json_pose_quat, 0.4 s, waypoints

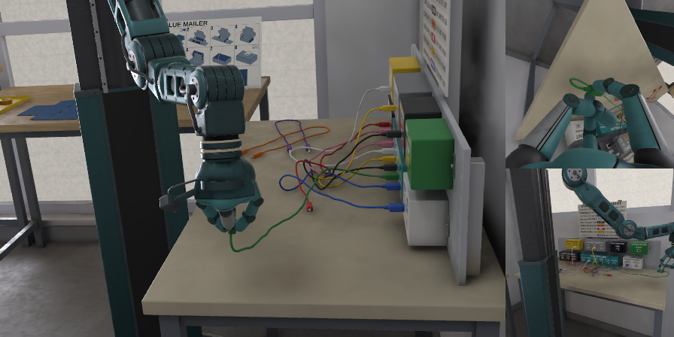R 533 124 121, -43 11 -89, -86 24 45, 21, tips 0 29 105, 12 7 150, -11 6 150. Base. Camera 1477 -35 554, -92 20 -33, 23 97 -7
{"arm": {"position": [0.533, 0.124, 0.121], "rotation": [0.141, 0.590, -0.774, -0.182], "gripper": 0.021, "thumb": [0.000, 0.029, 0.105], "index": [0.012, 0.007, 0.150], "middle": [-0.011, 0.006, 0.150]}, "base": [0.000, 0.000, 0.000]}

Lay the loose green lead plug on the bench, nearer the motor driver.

{"arm": {"position": [0.546, 0.121, 0.114], "rotation": [0.137, 0.667, -0.718, -0.142], "gripper": 0.006, "index": [-0.005, -0.003, 0.139], "middle": [0.006, -0.003, 0.138]}}
